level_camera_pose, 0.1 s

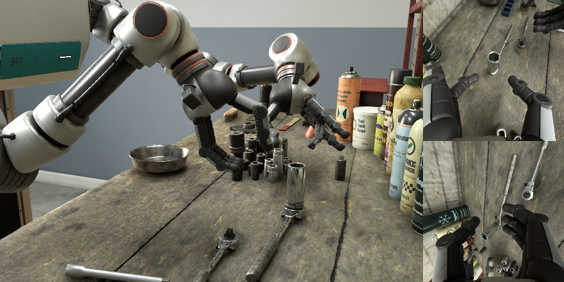R 57 194 653, 56 81 -19, -81 58 11, 41, tips 0 -35 145, 23 24 146, 0 24 146, -23 24 146. L 163 215 810, -6 68 -73, -100 0 8, 54, tips 0 37 145, 23 -95 135, 0 -35 146, -23 -95 135. Base. Camera 342, 0 26 97, 100 0 0
R514548413556581481419558511041t500500500i500500500m500500500r500500500 L541554452494568427400500508054t500500500i500500500m500500500r500500500 B500500500

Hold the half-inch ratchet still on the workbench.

R518551415548586481418551524032t500505500i500495500m500495500r500495500 Li500496496r500496496
